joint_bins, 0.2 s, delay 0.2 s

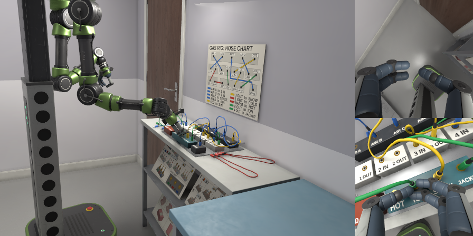R joints 39 -5 93 59 -73 53, 518 -409 897, 61 -15 -78, -41 -90 -14, 0, tips 0 -9 128, 12 12 132, -12 -2 128. L joints 26 -14 140 27 -109 100, 358 340 1058, 11 33 -94, 48 -84 -24, 16, tips 0 17 130, 12 -16 131, -12 -16 130. Torso joints 744. Base. Camera -301 -1566 1334, 54 80 -24, 83 -55 3

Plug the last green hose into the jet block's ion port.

128 128 128 128 128 128 0 128 130 127 128 127 127 128 127 127 128 128 128 128 128 128 33 128 128 128 128 128 128 128 128 128 128 128 128 128
